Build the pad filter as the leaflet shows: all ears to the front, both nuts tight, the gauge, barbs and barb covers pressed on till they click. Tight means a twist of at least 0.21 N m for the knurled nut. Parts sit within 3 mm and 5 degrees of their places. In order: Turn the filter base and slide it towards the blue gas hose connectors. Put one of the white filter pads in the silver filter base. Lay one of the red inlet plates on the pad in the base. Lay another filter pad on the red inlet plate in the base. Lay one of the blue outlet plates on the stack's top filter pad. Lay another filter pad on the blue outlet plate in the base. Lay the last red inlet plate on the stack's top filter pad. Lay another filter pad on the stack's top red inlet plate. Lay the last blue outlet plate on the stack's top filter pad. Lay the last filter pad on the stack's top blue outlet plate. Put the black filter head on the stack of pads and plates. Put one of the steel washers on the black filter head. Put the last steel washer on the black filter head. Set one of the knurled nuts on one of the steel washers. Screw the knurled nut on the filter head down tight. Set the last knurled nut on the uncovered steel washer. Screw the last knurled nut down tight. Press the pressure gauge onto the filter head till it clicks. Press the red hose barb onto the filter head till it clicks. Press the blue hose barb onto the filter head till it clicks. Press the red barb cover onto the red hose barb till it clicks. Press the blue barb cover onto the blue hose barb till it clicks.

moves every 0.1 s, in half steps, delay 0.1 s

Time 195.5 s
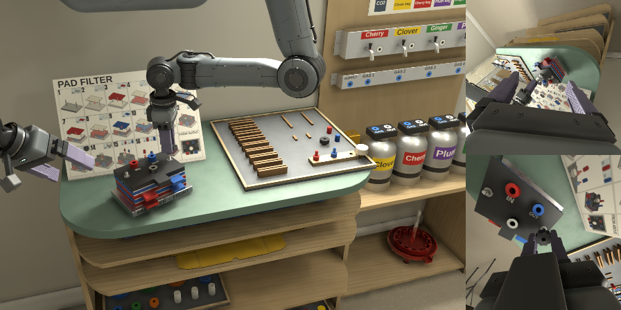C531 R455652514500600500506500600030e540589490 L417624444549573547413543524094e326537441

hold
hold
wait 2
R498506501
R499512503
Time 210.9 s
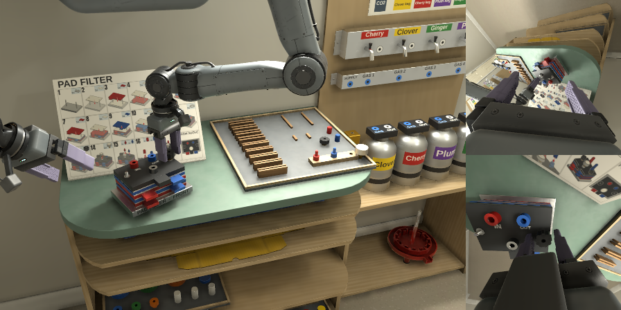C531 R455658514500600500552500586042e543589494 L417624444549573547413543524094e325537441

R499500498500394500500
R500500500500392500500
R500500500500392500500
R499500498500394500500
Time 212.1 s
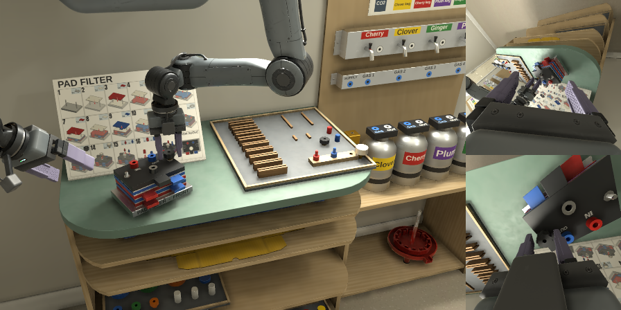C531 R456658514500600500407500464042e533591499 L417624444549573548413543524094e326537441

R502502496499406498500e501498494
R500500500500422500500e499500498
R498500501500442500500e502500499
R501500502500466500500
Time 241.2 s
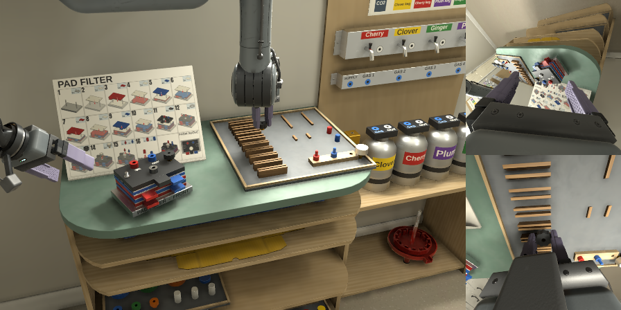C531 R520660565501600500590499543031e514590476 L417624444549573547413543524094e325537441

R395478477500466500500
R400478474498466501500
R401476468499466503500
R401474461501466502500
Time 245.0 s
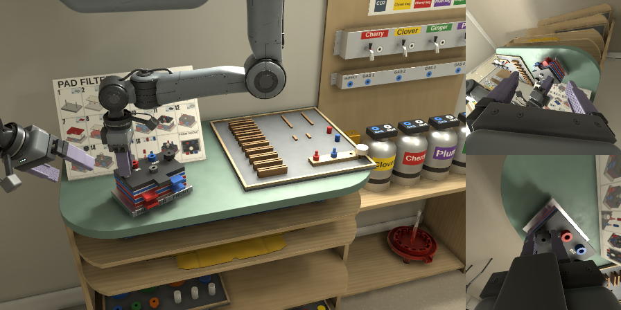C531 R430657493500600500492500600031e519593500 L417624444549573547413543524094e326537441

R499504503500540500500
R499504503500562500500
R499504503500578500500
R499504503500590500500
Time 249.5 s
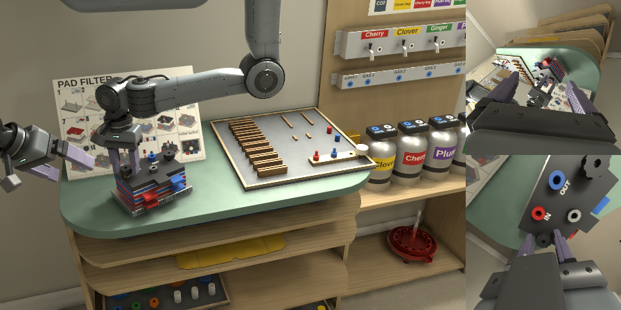C531 R430657493500600500600500492042e518593500 L417624444549573547413543524094e326537441

R501500502499394498500
R500500500499394498500
R499500498500394500500
R500500500498394501500
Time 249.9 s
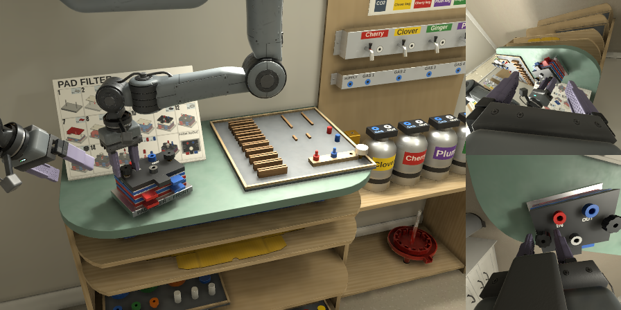C531 R430657493500600500574499567042e519593501 L417624444549573547413543524094e326537441

R500500500498394501500
R500500500500394500500
R500500500500394500500
R498500501500396500500
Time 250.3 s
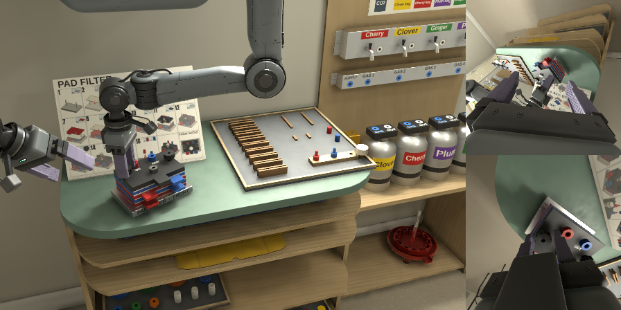C531 R430657493500600500501500600042e519593501 L417624444549573547413543524094e326537441

R500502500500396500500
R500502500500394500500
R500500500500394500500
R498500501500394500500
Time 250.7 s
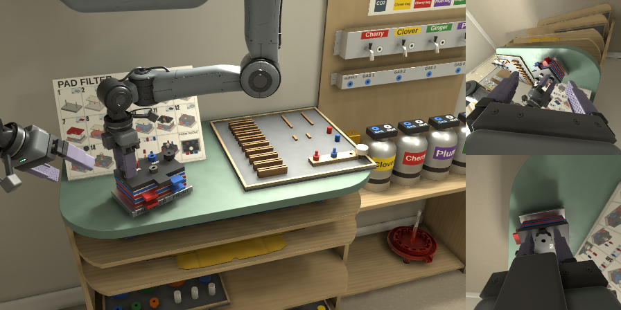C531 R430658493500600500428500569042e517593501 L417624444549573547413543524094e326537441

R500500500500394500500
R499500498499394498500
R500500500501396497500
R500500500500394500500
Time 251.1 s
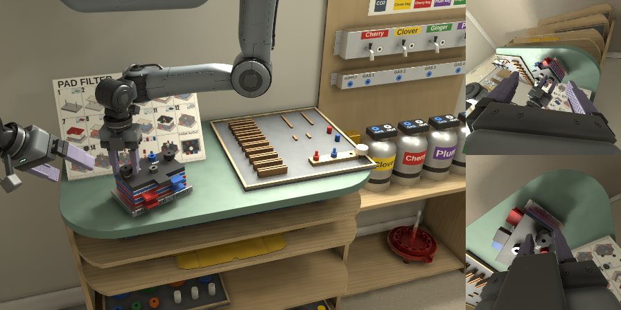C531 R430658493500600500400500495042e512593502 L417624444549573547413543524094e326537441

R500500500500394500500e485498510
R500500500500394500500e496500500
R501500497500396500500e501500497
R500500500500400500500e502500496
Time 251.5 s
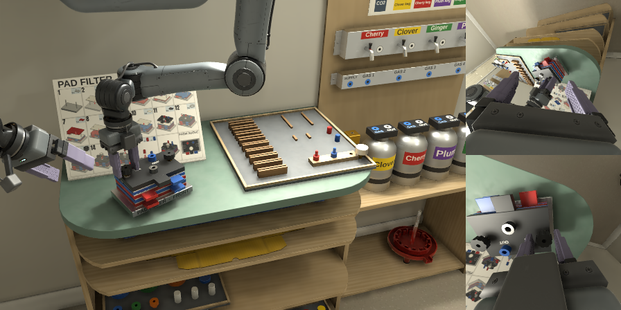C531 R430658493500600500435500424042e508593504 L417625444549573547413543524094e326537441

R500500500500406500500e502500499
R500500500500422500500
R500500500500442500500e498500501
R500500500500468500500
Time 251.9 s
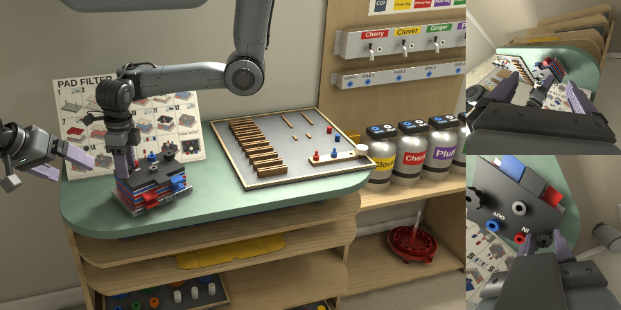C531 R430658493500600500494500400042e508593504 L417624444549573547413543524094e326537441

hold
R498500501500498500500
R498500501500500500460
R500500500500500500460
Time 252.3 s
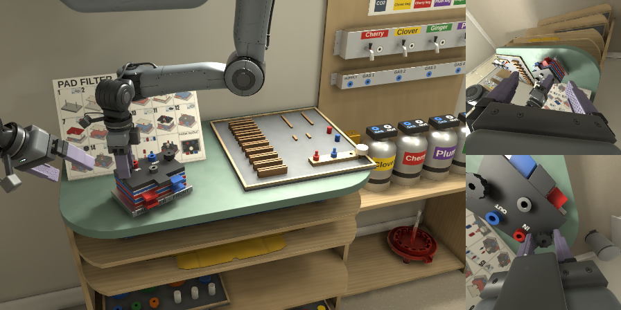C531 R430658493500600500504500400042e508593504 L417624444549573547413543524094e326537441

R502500499500500500460
R500500500
hold
R500500500500500500468
R501500502500502500500
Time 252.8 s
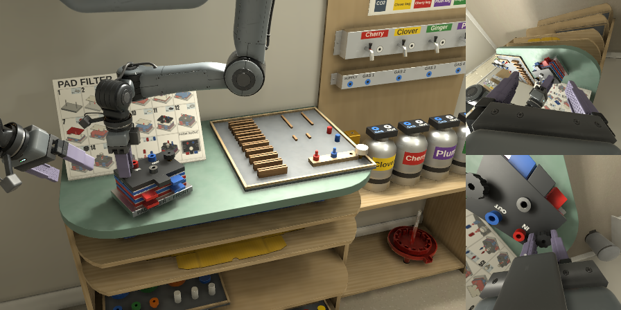C531 R430658493500600500503500400031e508593504 L417624444549573547413543524094e326537441

R501500502500516500500
R501500502500536500500
R501500502500558500500
R501500502500578500500
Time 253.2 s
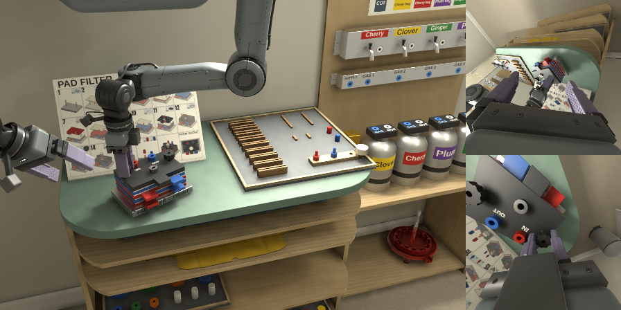C531 R430658493500600500490500400031e509593504 L417624444549573547413543524094e326537441

R499500503500592500500
R499500503500600500500
R499500503500604500500
R501500502500604500500
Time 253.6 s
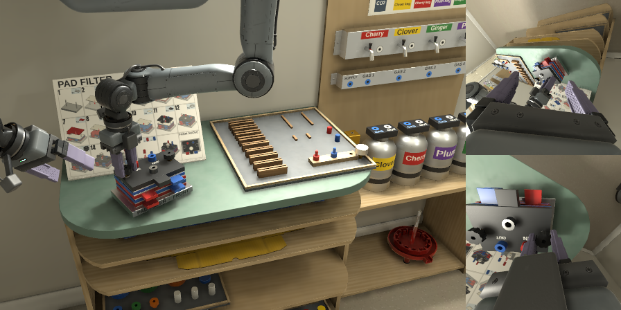C531 R430658493500600500431500427031e514593502 L417624444549573547413543524094e326537441

R501500502500604500500
R501502502500604500500
R501502502500604500500
R501502502500602500500
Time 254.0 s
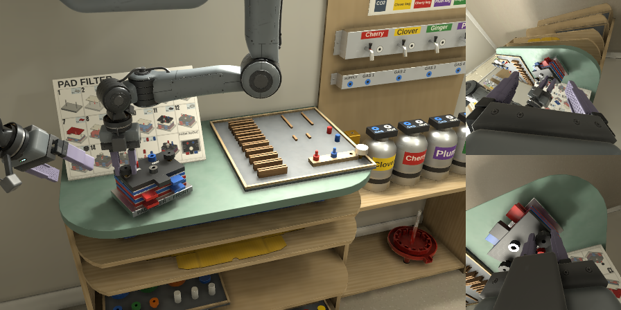C531 R430658493500600500400500498031e518593501 L417624444549573547413543524094e326537441

R501502502500602500500
R501502502500604500500
R501502502500602500500
R501502502500602500500
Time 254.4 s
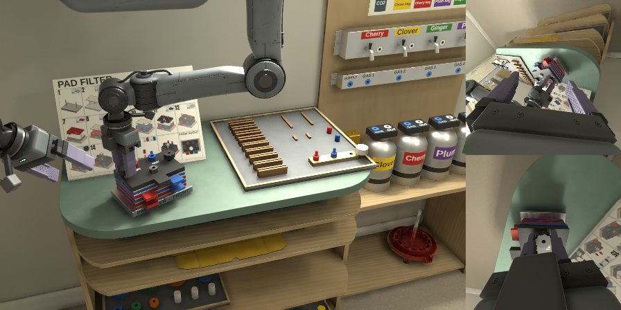C531 R430658493500600500428500569031e519593501 L417624444549573547413543524094e326537441

R501502502500602500500
R501502502500602500500
R501502502500602500500
R501502502500602500500
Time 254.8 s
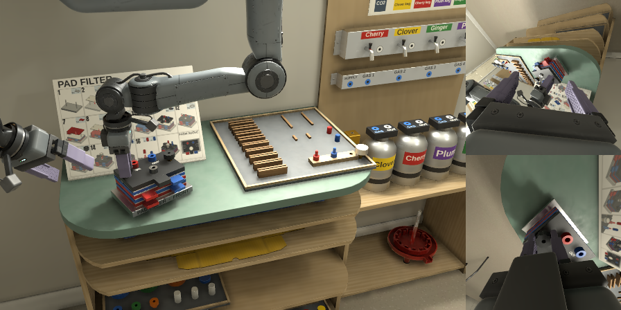C531 R430658493500600500498500600031e519593501 L417624444549573547413543524094e326537441

R501502502500602500500
R501502502500602500500
R501502502500602500500e479500490
R501502502500602500500
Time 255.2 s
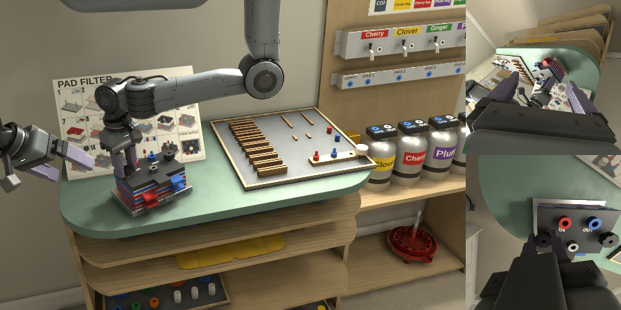C531 R430658493500600500569500572031e517593500 L417624444549573547413543524094e326537441

R501502502500602500500
R501502502500600500500
R501502502500602500500
R501502502500602500500
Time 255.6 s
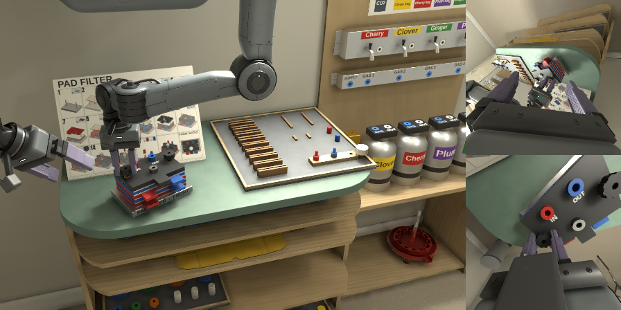C531 R430658493500600500600500503031e512593497 L417624444549573547413543524094e326537441

R501502502500602500500e491498489
R501502502500602500500e498500497
R501502502500596500500e499500498
R501502502500588500500e502500499
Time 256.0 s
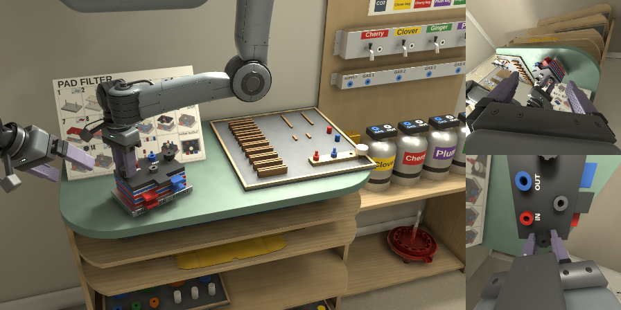C531 R430658493500600500572500431031e509593495 L417624444549573547413543524094e326537441

R501502502500574500500e503498501
R501502502500556500500
R501502502500532500500
hold
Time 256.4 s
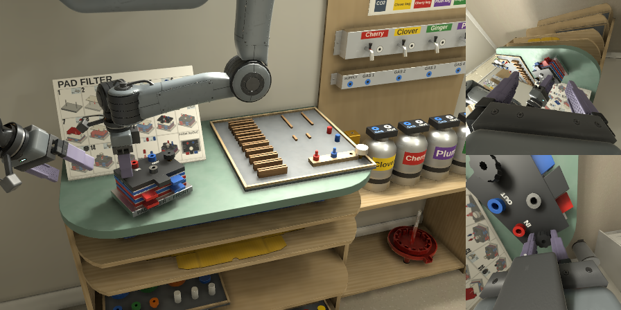C531 R430658493500600500524500403031e509593494 L417624444549573547413543524094e326537441

hold
R501500502500500500500
hold
hold
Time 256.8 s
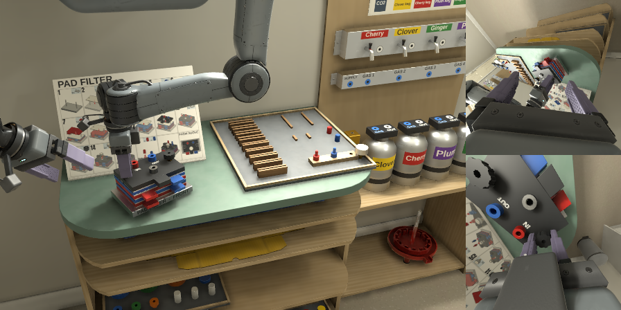C531 R430658493500600500518500402031e509593494 L417624444549573547413543524094e326537441

hold
R501500502500498500511
hold
hold
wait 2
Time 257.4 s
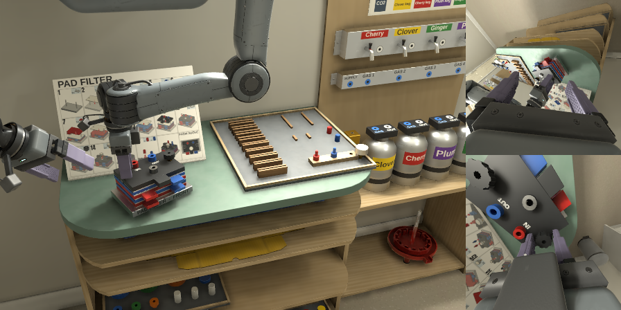C531 R430658493500600500518500402042e509593494 L417624444549573547413543524094e326537441

hold
R499500498500494500500
R499500498500474500500e510502512
R498500501500454500500
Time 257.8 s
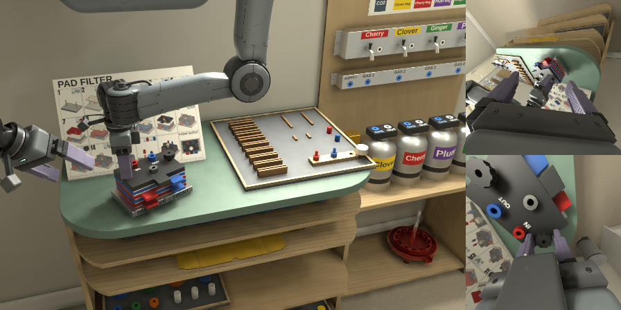C531 R430658493500600500522500403042e509593494 L417624444549573547413543524094e326537441

R499500503500432500500
R499500498500414500500
R502500499500400500500
R501500502500394500500
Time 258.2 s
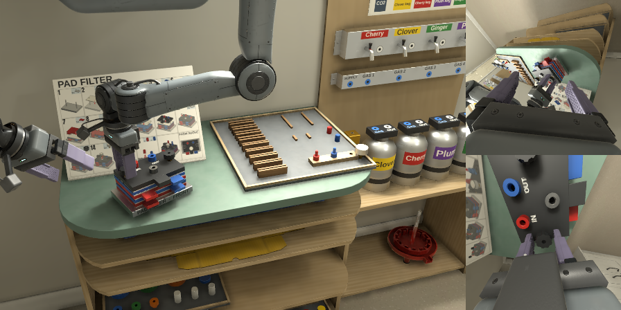C531 R430658493500600500571500430042e512593498 L417624444549573547413543524094e325537441

R500500500500392500500
R499500498498392501500
R500500500498392501500
R500500500500392500500
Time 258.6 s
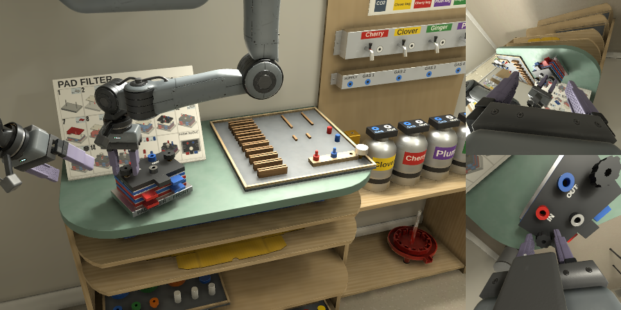C531 R430658493500600500600500506042e517594500 L417624444549573547413543524094e325537441

R500498500500392500500
R500500500499392498500
R502500499499392498500
R500500500498392501500
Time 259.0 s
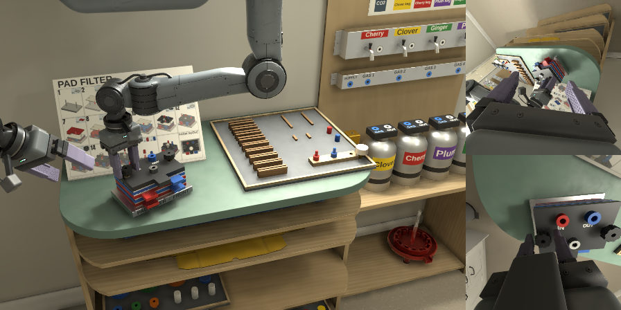C531 R430658493501600500563499578042e519593501 L417624444549573547413543524094e325537441

R500500500498392501500
R500500500500392500500
R498498501500392500500
R498500501500392500500
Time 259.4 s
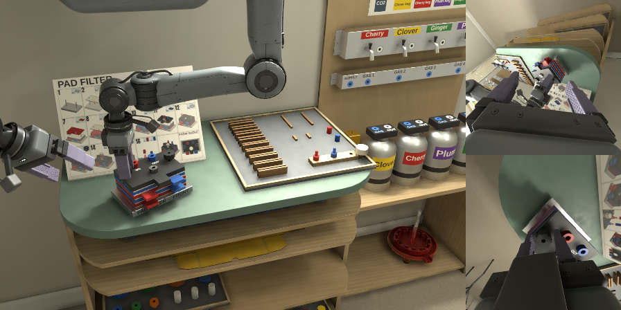C531 R430658493500600500485500599042e519593501 L417624444549573547413543524094e326537441

R499500498500392500500
R500500500500392500500
R500500500500392500500
R500500500500392500500
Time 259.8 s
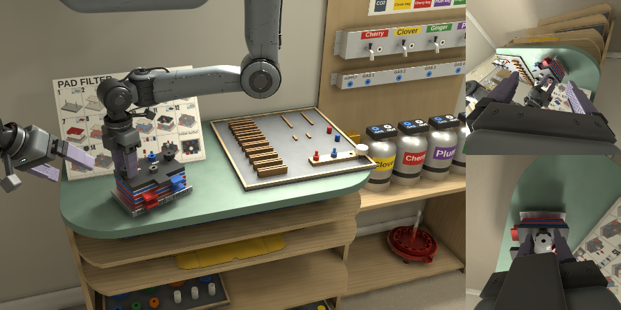C531 R430658493500600500416500555042e517594501 L417624444549573547413543524094e326537441

R500500500499392498500
R500500500499392498500
R499498498500394500500
R500500500500392500500
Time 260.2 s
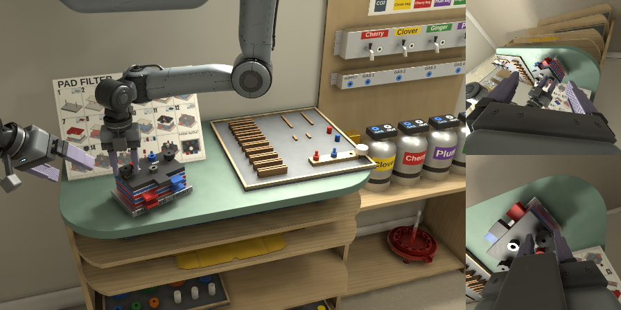C531 R430658493500600500403500475042e512594502 L417624444549573547413543524094e326537441

R500500500500392500500e481498507
R500500500500394500500e496498500
R502500499500400500500e499500498
R500500500500410500500e501500497
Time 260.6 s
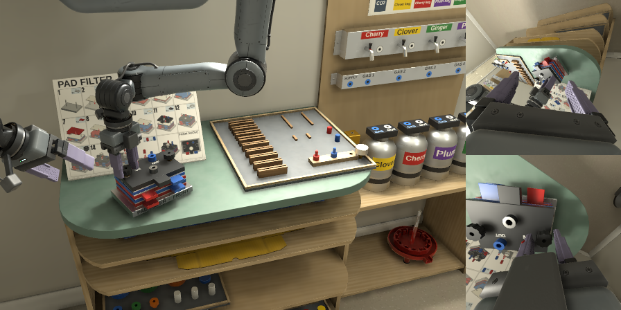C531 R430658493500600500452500412042e509593504 L417624444549573547413543524094e326537441

R498500501500428500500e502500496
R500500500500448500500
R500500500500472500500
hold
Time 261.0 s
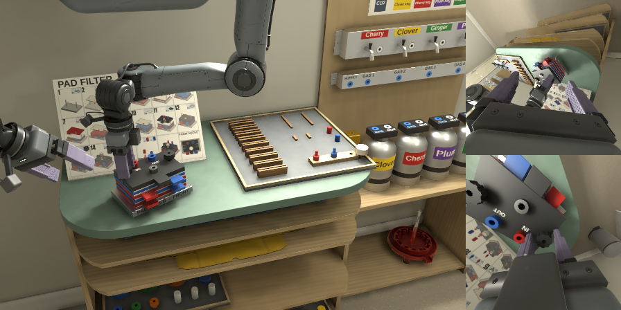C531 R430658493500600500499500400042e508593504 L417624444549573547413543524094e325537441

hold
R502500499500502500460
R501500502500500500460
R500500500500500500460
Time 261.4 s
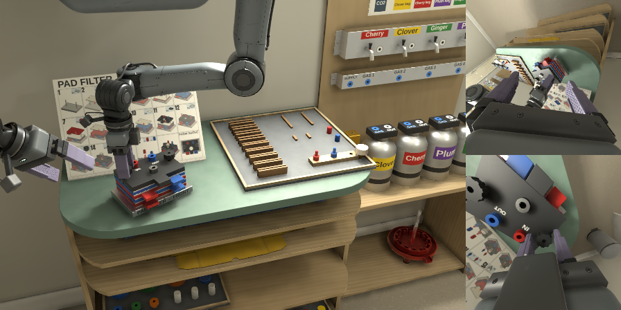C531 R430658493500600500500500400042e508593504 L417624444549573547413543524094e325537441

R500500500
R501500502502500499468
hold
R499500503500506500500
